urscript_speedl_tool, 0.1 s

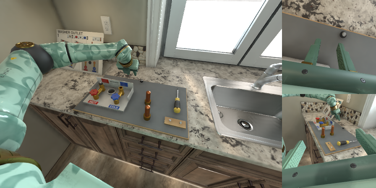R 376 206 63, -77 7 64, 59 -31 75, 110. L -57 360 563, 13 86 49, 97 -1 -24, 35. Base. Camera 471, 0 69 72, 100 0 0

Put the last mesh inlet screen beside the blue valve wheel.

speedl(in_tool([0.000, 0.000, 0.000, 0.00, 0.00, 0.00]), a=5) # right
rq_move(0) # right
speedl(in_tool([0.052, 0.119, 0.126, -0.11, 0.09, 0.29]), a=5) # left
rq_move(173) # left
set_base([0.000, 0.000, 0.00])
